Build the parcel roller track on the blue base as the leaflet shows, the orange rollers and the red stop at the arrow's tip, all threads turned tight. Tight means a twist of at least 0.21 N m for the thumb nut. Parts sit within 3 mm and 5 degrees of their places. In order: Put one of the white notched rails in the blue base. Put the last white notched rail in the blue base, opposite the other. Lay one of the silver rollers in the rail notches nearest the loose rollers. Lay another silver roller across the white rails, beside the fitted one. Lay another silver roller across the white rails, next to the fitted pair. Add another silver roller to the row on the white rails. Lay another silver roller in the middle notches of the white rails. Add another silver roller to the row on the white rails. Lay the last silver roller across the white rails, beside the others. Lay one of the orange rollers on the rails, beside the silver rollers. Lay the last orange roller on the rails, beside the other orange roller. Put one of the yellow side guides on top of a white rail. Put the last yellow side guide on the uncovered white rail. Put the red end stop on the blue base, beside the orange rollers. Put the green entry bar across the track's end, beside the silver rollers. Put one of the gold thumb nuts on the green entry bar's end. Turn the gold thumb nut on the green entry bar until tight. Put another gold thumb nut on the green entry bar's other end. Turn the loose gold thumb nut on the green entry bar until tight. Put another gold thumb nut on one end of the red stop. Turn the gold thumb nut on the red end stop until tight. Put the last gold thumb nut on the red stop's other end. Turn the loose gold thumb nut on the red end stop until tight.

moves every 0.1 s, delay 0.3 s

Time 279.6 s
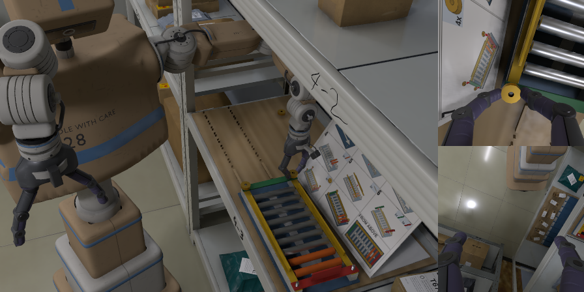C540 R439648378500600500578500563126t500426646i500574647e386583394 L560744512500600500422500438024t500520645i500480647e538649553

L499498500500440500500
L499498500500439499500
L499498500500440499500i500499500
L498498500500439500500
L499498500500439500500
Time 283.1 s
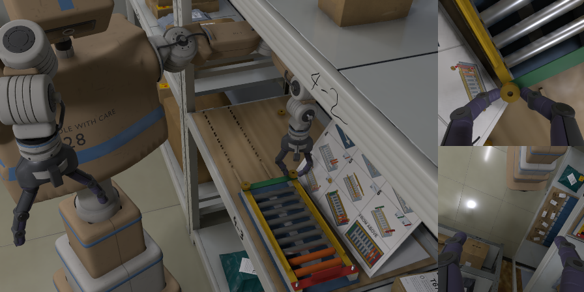C540 R439648378500600500577500563126t500426646i500574647e386583394 L560744512500600500405500530024t500520646i500479647e537651554

L498498500500561500500i500513496
L498498500500561500500
L498498500500562500500
L497498500500561500500
L497498500500561500500i500512496
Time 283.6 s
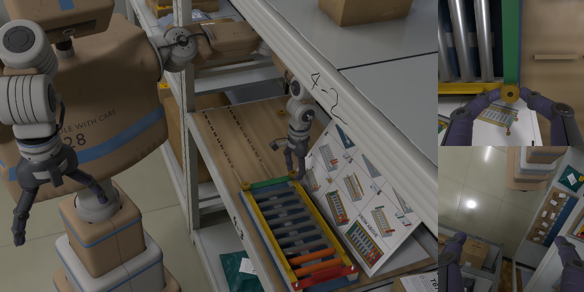C540 R439648378500600500577500563126t500426646i500574647e386583394 L560744512500600500485500599023t500519646i500479646e537651554

L497498500501561500500
L497498501501561500500t500492498
L497498501500561500500i500511497
L498498501500560500500
L498498502501561500500t500492497i500509497
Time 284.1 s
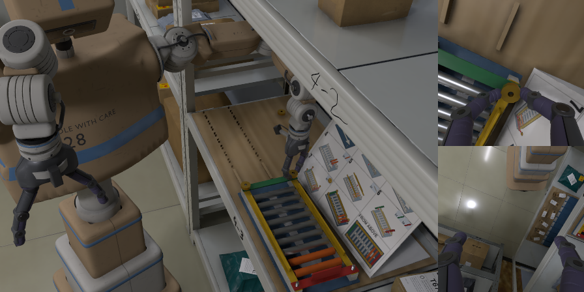C540 R439648378500600500577500563126t500426646i500574647e386583394 L560744512500600500582500557023t500520646i500480646e537651554

L498498502501562500500t500494498i500507498
L498498501500560500500t500495498i500505498
L498498501500561500500t500496499
L498498501500562500500i500504499
L498499501500561500500t500495498i500505498
